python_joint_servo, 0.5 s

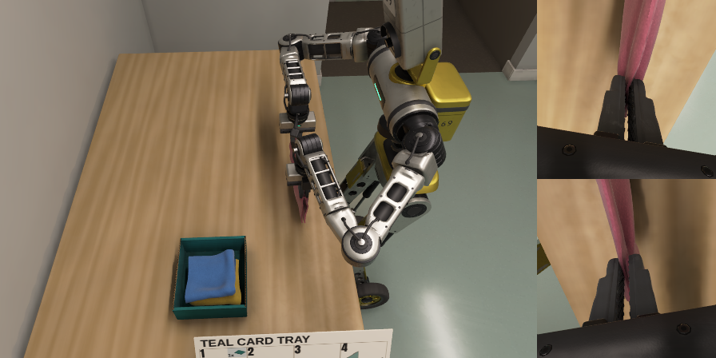R joints 75 25 -81 118 79 -98 1, 330 -42 146, 0 0 -100, 100 1 0, 7. L joints 61 48 -66 129 77 -103 -14, 328 165 146, -1 0 -100, -100 -2 1, 5. Torso joints 434. Base. Camera 484 865 1128, -4 -61 -79, -100 7 0
right.servo_j([1.301, 0.429, -1.420, 2.063, 1.375, -1.716, 0.021])
right.gripper.move(0.007)
left.servo_j([1.072, 0.844, -1.150, 2.256, 1.344, -1.803, -0.238])
left.gripper.move(0.005)
torso.move(0.434)
base.move(0.000, 0.000, 0.000)

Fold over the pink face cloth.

right.servo_j([1.283, 0.424, -1.427, 1.929, 1.379, -1.690, -0.100])
right.gripper.move(0.005)
left.servo_j([1.072, 0.791, -1.174, 2.106, 1.328, -1.795, -0.336])
